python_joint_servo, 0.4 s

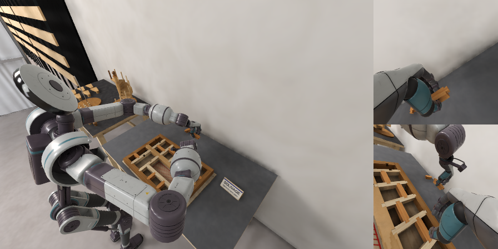R joints 125 80 -121 119 71 -36 18, 611 -356 935, 0 0 -100, 87 48 0, 33, tips 21 32 153, 34 85 154, 9 85 155. L joints 98 5 -89 74 38 -75 77, 831 -197 896, 2 2 -100, -100 -2 -2, 19, tips 21 -38 153, 33 -78 154, 9 -77 155. Torso joints 481. Base. Camera 72 -908 1848, 53 57 -63, 69 -72 -6
right.servo_j([2.187, 1.392, -2.114, 2.085, 1.243, -0.636, 0.318])
right.gripper.move(0.033)
right.move_thumb(0.021, 0.032, 0.153)
right.move_index(0.034, 0.085, 0.154)
right.move_middle(0.009, 0.085, 0.155)
left.servo_j([1.705, 0.083, -1.558, 1.285, 0.666, -1.311, 1.336])
left.gripper.move(0.019)
left.move_thumb(0.021, -0.038, 0.153)
left.move_index(0.033, -0.078, 0.154)
left.move_middle(0.009, -0.077, 0.155)
torso.move(0.481)
base.move(0.000, 0.000, 0.000)

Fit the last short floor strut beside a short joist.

right.servo_j([2.190, 1.393, -2.113, 2.087, 1.244, -0.639, 0.318])
right.move_thumb(0.021, 0.031, 0.153)
right.move_middle(0.009, 0.085, 0.154)
left.servo_j([1.691, 0.212, -1.587, 1.618, 0.640, -1.477, 1.468])
left.gripper.move(0.004)
left.move_thumb(0.021, -0.053, 0.149)
left.move_index(0.033, -0.071, 0.152)
left.move_middle(0.008, -0.069, 0.151)
torso.move(0.480)
